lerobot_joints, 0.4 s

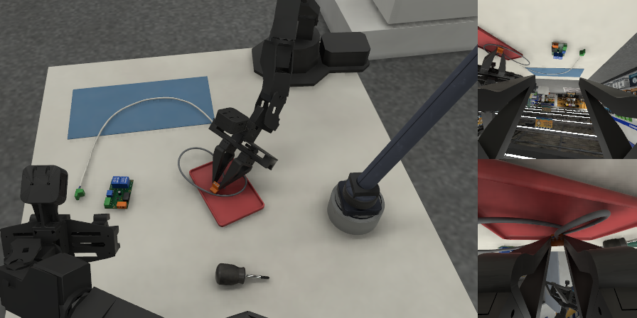R joints 73 15 132 -124 27 146, 260 -69 25, 56 56 -61, -70 71 1, 14. L joints 29 28 80 56 59 -89, 467 77 144, -6 -79 -61, 100 -5 -2, 56. Camera 251 448 735, -4 -63 -78, -100 5 1
{"right_j1.pos": 73.3, "right_j2.pos": 15.3, "right_j3.pos": 131.7, "right_j4.pos": -123.7, "right_j5.pos": 26.6, "right_j6.pos": 145.7, "right_grip.pos": 21, "left_j1.pos": 29.1, "left_j2.pos": 28.1, "left_j3.pos": 80.3, "left_j4.pos": 56.2, "left_j5.pos": 59.2, "left_j6.pos": -88.6, "left_grip.pos": 85}

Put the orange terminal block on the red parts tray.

{"right_j1.pos": 73.4, "right_j2.pos": 15.6, "right_j3.pos": 132.1, "right_j4.pos": -124.6, "right_j5.pos": 26.9, "right_j6.pos": 146.7, "right_grip.pos": 6, "left_j1.pos": 29.1, "left_j2.pos": 28.0, "left_j3.pos": 80.4, "left_j4.pos": 56.1, "left_j5.pos": 59.4, "left_j6.pos": -88.5, "left_grip.pos": 85}
